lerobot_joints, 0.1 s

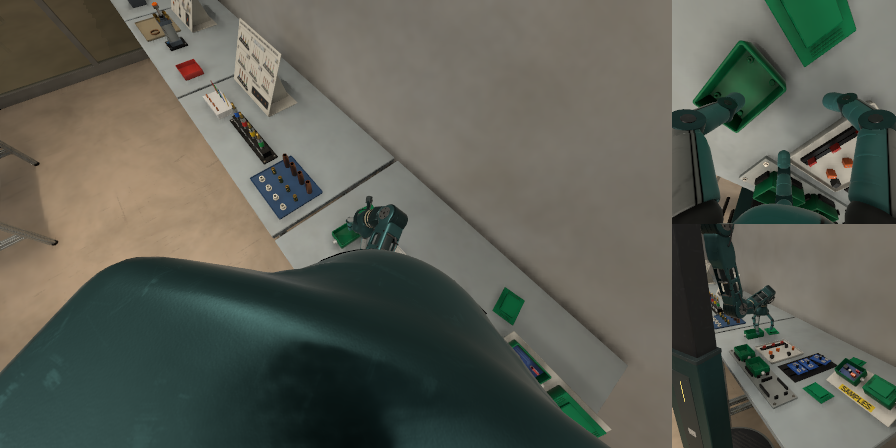R joints -1 5 96 38 -90 108, 424 72 69, 0 -1 -100, -22 -98 1, 101, tips 0 -59 152, 51 29 152, -51 29 152. Torso joints 836. Base. Camera 86 26 859, 39 19 -90, 43 -90 0
{"j1.pos": -1.0, "j2.pos": 5.2, "j3.pos": 96.1, "j4.pos": 38.1, "j5.pos": -90.3, "j6.pos": 107.8, "grip.pos": 68, "thumb_x.pos": 0.0, "thumb_y.pos": -59.1, "thumb_z.pos": 152.4, "index_x.pos": 50.7, "index_y.pos": 29.3, "index_z.pos": 152.4, "middle_x.pos": -50.7, "middle_y.pos": 29.3, "middle_z.pos": 152.5, "t1.pos": 835.5, "forward.pos": 0.0, "left.pos": 0.0, "turn_left.pos": 0.0}

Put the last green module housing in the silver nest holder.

{"j1.pos": -6.7, "j2.pos": 10.9, "j3.pos": 88.2, "j4.pos": 39.4, "j5.pos": -90.7, "j6.pos": 103.4, "grip.pos": 69, "thumb_x.pos": 0.0, "thumb_y.pos": -59.2, "thumb_z.pos": 152.4, "index_x.pos": 51.1, "index_y.pos": 29.3, "index_z.pos": 152.4, "middle_x.pos": -50.9, "middle_y.pos": 29.3, "middle_z.pos": 152.4, "t1.pos": 835.5, "forward.pos": 0.1, "left.pos": 0.0, "turn_left.pos": 0.0}
